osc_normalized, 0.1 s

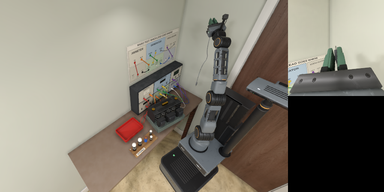R -157 -358 772, -41 -84 36, -84 50 20, 10. Base. Camera 773 238 1039, -41 -61 -68, -84 55 1

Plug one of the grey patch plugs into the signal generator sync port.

[0.000, 0.000, 0.000, 0.000, 0.000, 0.000, 1.00, 0.000, 0.000, 0.000]
